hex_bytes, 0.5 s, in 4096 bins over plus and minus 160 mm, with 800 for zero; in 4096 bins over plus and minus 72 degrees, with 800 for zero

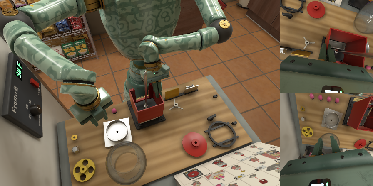R -156 532 244, 1 100 0, 77 -1 64, 26. L 58 639 409, 18 83 -52, -94 -1 -33, 4. Base. Camera 792, -3 84 55, 100 4 0

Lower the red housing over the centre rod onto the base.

800800800800800800C2A7B27FE872800800800FFF800800800
